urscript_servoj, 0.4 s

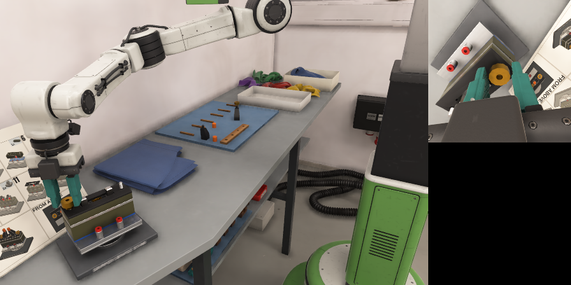R joints -42 78 -93 70 80 -83 -13, 540 610 1002, 0 0 -100, 81 59 0, 33. Torso joints 550. Base. Camera -35 934 1397, 47 -78 -42, -86 -50 -3
servoj([-0.7334, 1.3626, -1.6248, 1.2224, 1.3936, -1.4519, -0.2294])
rq_move(164)
set_torso([0.550])
set_base([0.000, 0.000, 0.0000])

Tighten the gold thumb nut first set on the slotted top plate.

servoj([-0.7358, 1.3929, -1.6682, 1.2240, 1.4346, -1.4225, -1.1155])
set_base([0.000, 0.000, 0.0001])
